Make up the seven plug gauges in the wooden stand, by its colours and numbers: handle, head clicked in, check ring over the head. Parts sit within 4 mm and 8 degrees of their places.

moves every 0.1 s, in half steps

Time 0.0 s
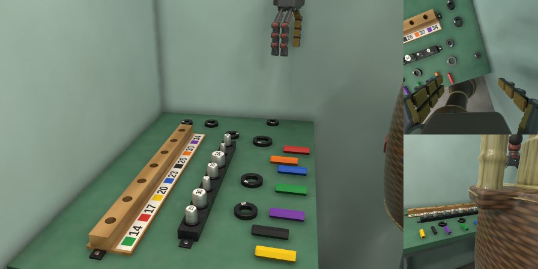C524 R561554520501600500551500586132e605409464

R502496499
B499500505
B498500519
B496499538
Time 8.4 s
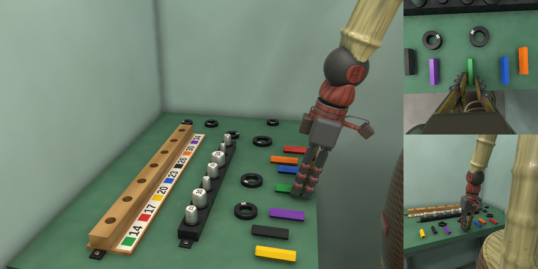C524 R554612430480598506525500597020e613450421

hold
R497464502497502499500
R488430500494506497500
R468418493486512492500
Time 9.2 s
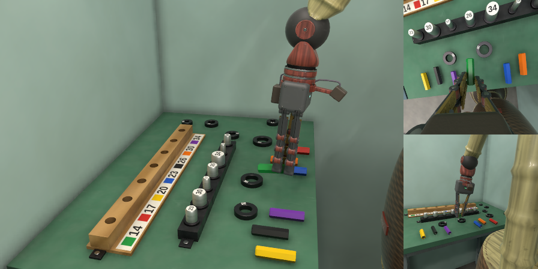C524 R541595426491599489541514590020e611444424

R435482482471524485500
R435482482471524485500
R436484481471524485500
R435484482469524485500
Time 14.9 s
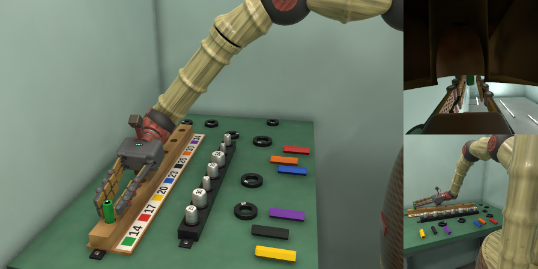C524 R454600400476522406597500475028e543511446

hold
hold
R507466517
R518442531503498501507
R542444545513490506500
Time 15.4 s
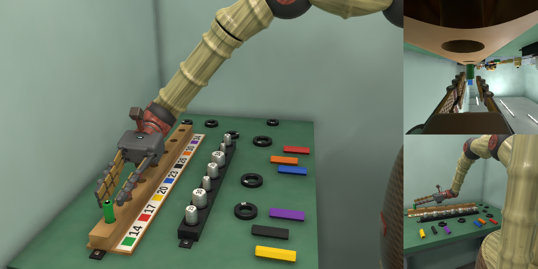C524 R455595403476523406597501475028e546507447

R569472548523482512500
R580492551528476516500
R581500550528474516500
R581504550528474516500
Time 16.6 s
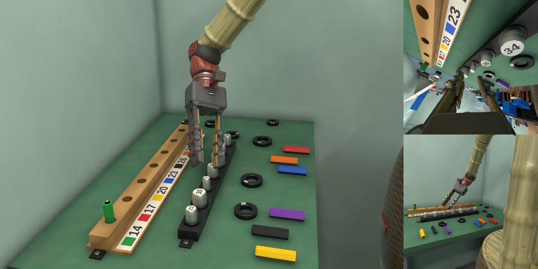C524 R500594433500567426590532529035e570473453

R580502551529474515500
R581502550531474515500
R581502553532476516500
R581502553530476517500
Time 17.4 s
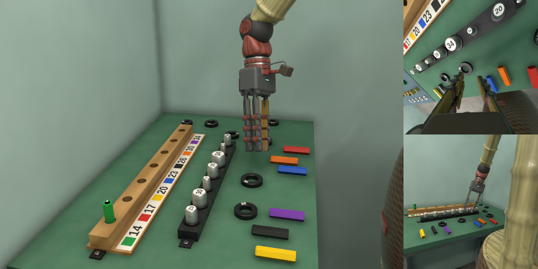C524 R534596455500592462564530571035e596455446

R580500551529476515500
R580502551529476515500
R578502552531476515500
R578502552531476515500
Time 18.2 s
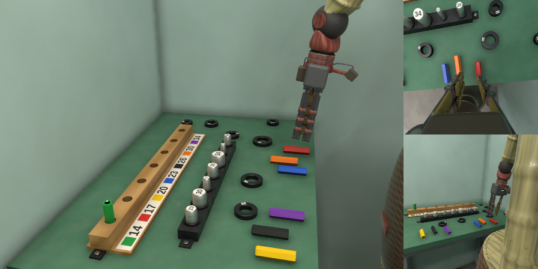C524 R566598476483599498531507595035e624446436

R538524531517488506500
R519520517511494503500
R507508508
hold
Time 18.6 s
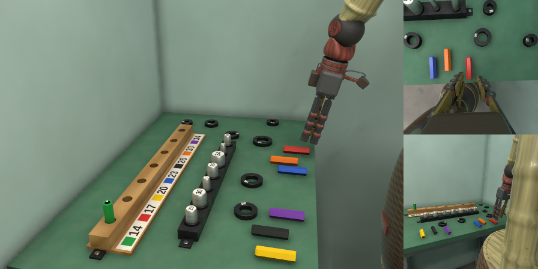C524 R571602481480598505525500597035e626447436

R502498499500500500500
hold
hold
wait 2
R501498497
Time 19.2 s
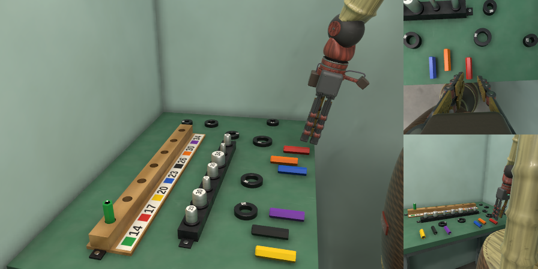C524 R571602481480598505525500597035e625447436

hold
hold
hold
R496514498
R493528495
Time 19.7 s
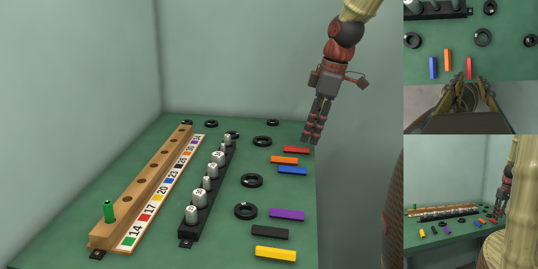C524 R570603480480598505525500597035e625448437

R493534495
R495530498500500500479
R497526499
R497522499
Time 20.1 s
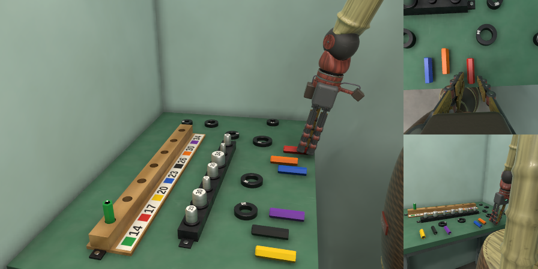C524 R568610480480598505525500597035e620452441

R499512498501500502500
hold
hold
R501498502
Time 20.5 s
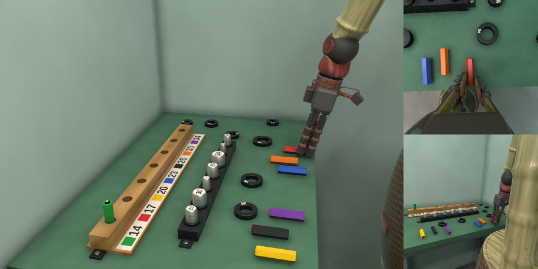C524 R568612480480598505525500597021e619453442

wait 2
R502498499500500500493
R502498499500500500504
hold
R501492497
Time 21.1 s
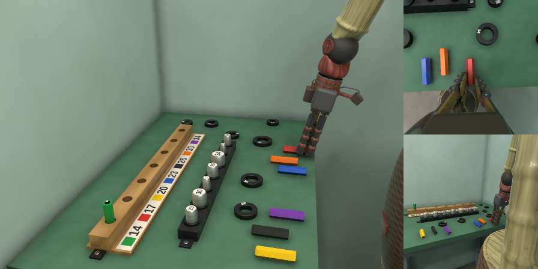C524 R568612480480598505525500597020e619453442

R495462496497502499500
R486430492494504497500
R465420479486510492500
R445430467477518488500
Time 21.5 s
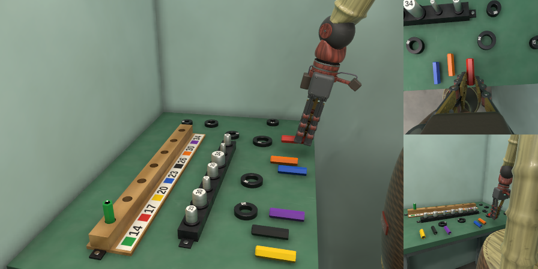C524 R565601478482598502529504596020e621447438

R429450460472522484500
R425468457470524483500
R427480456468524484500
R427482456469524485500
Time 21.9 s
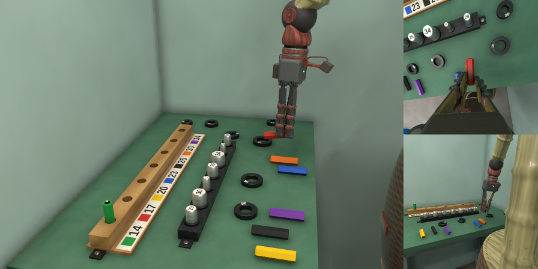C524 R550594469494599484545517588020e611447441

R427484456469524485500
R427484456469524485500
R427484456469526485500
R427482456469526485500
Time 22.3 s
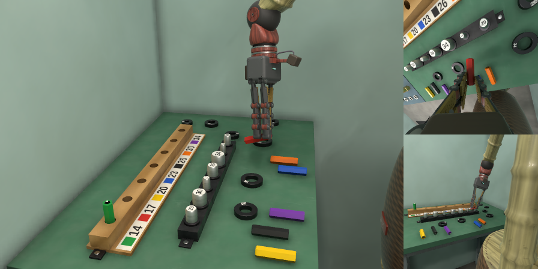C524 R535591461501594465562527574020e598452446

R427482456469524485500
R427482456469524485500
R426484455470524483500
R427484456470526483500
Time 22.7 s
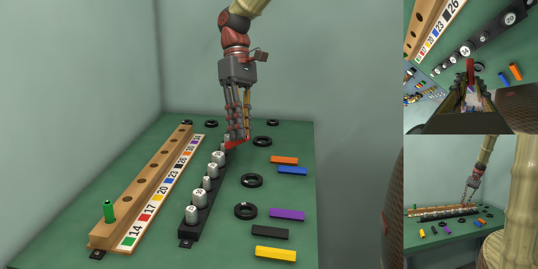C524 R519588452504584446577532556020e585460451

R425482457469526485500
R425482457469526485500
R427482456469524485500
R427482456469524485500
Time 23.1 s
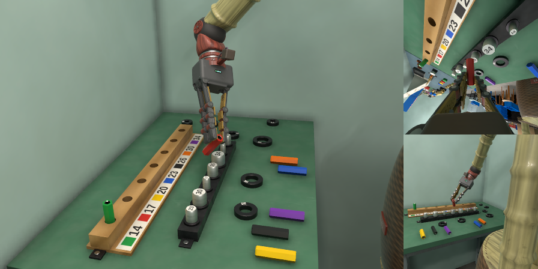C524 R504585443503570429588531535020e574470455

R425480457469526485500
R427482456470526483500
R427482456470526483500
R425480457469526485500
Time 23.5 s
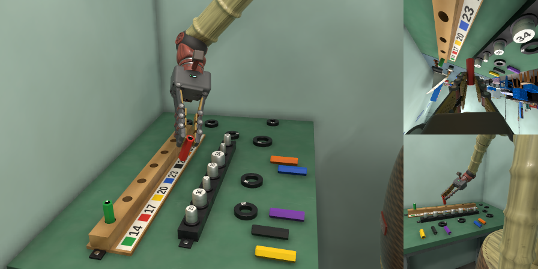C524 R488581435498554416596525513020e565479457

R426480459469526485500
R426482459470526483500
R425482457470526483500
R425488457469526485500
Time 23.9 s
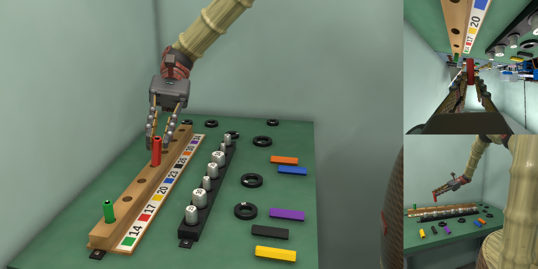C524 R473578426488537408599513492020e558488456

R429506460471526485500
R435526466473524485500
R455544477481518490500
R480550489489510497500
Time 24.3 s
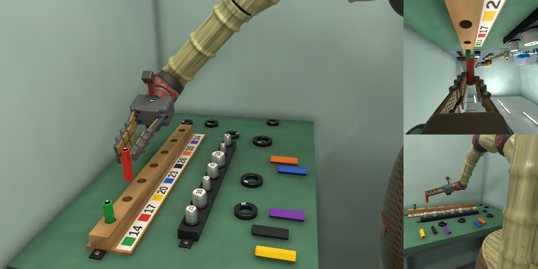C524 R459583419477522405597501477020e551500455

R495536496
R502516499
R503502501
hold
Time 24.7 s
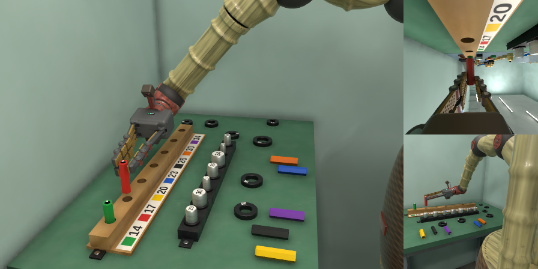C524 R459589419476521405597500475020e549504456

hold
R500510500501500497500
R500522500
R503526501502500499500
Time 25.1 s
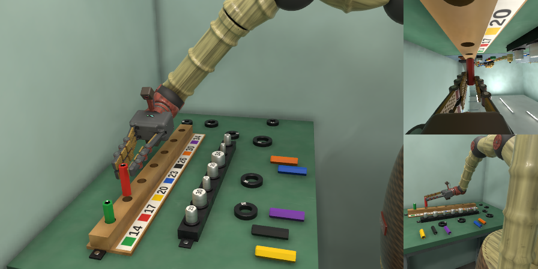C524 R458591419476521405597499475020e548506456

R503522501
R503520501
R503524501
R503528501
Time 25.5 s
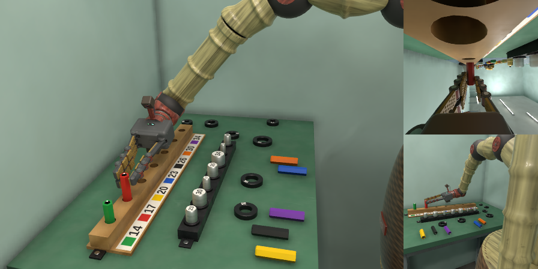C524 R458597419476522405597499475020e547510456

R503528501
R502516499
hold
hold
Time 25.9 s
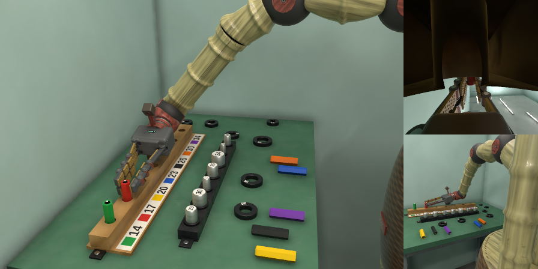C524 R458600419476521405597499475020e546513457

R502502499502500499510
R502502499502500499508
hold
hold
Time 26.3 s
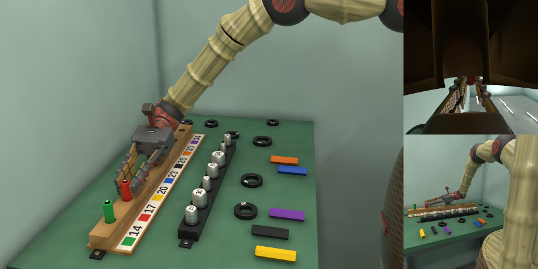C524 R458601419476522405597499475022e546513457

hold
hold
hold
hold
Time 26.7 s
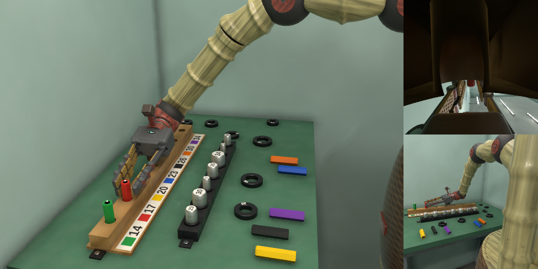C524 R458601419476522406597499475028e546513457

R503496501
hold
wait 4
R506466515
R514438524501498502507
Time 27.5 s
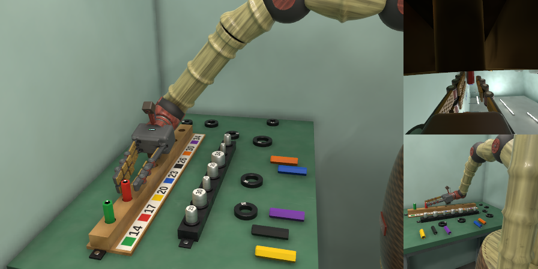C524 R459597420476522406597499475028e547512457

R527430512511492507500
R542450485520484511500
R549472470525478516500
R552492466527476515500
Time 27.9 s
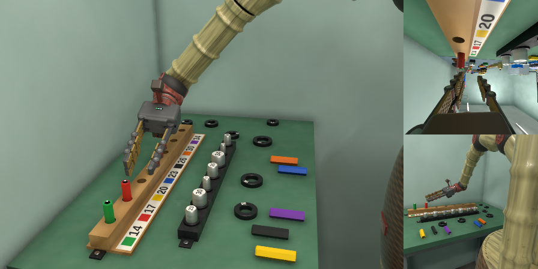C524 R467589418484533407599510487035e552498455

R553504468529474515500
R556504468529474515500
R557502467528474516500
R557502467528476516500
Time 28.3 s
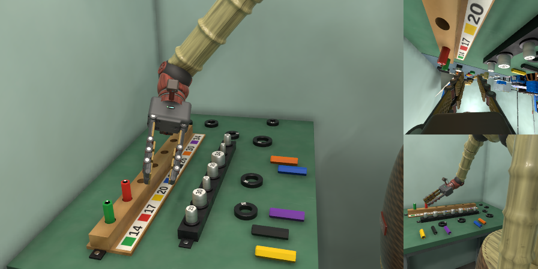C524 R478591411495550414597523507035e556487448

R554502469530476517500
R556504468530476517500
R554502469529476515500
R557502470529476515500
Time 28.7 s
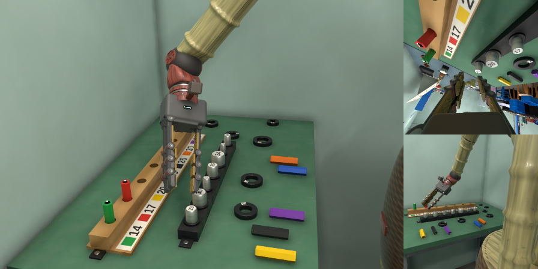C524 R489592404501567426591530528035e563476439

R555502471528474516500
R554502469528474516500
R554502469529476515500
R554502469529476515500
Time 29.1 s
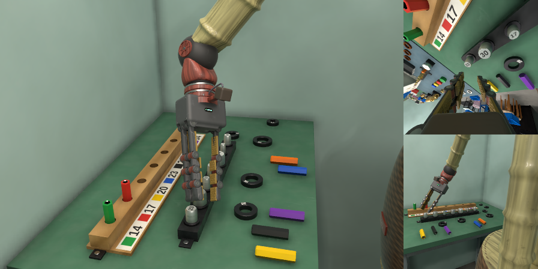C524 R500594398503581442580533550035e572466429

R555502471528476516500
R555502471528476516500
R554500469528476516500
R554500469529476515500
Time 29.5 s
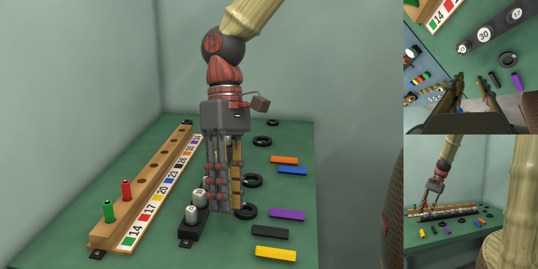C524 R511595391501591459566530569035e582457420

R554502469529478515500
R554502469528478516500
R554502469528476516500
R554502469527476515500
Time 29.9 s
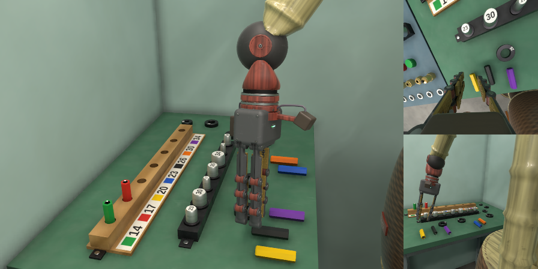C524 R522596385495598479550521584035e593451412

R554502469528476514500
R554502469529476515500
R554502469528476516500
R552504470525478516500
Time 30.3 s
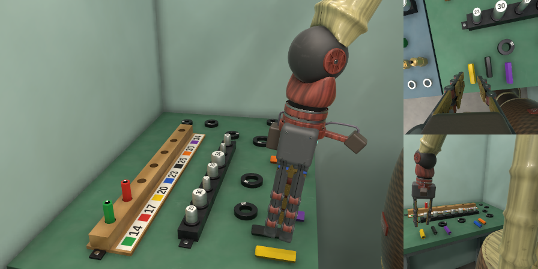C524 R533597379486599498533507594035e603447404

R540514477520482511500
R524524486514488508500e493512472
R510520494507494505500e485510481
hold
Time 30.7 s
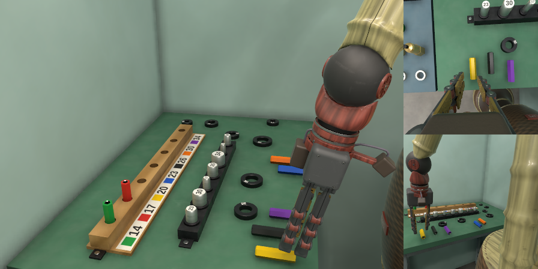C524 R537602376480598505526500597035e605448399

R504500502
hold
hold
hold
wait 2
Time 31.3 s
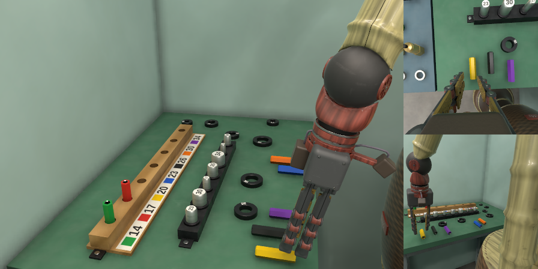C524 R537602376480598505526500597035e605448399

R502496503
hold
hold
hold
R502512508500498500500
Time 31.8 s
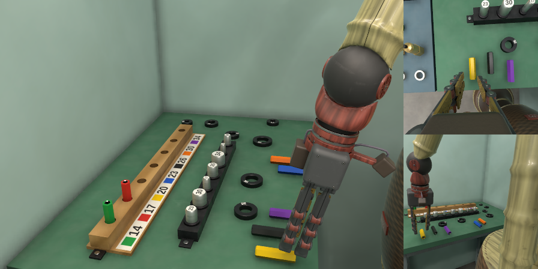C524 R537602376480598505526500597035e605448399

R501526513
R499532514
R496526509500500500479
R496524505
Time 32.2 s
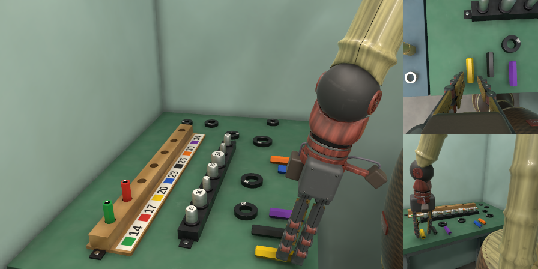C524 R536609378480598505525500597035e600451398

R498522504
R501514502
hold
hold
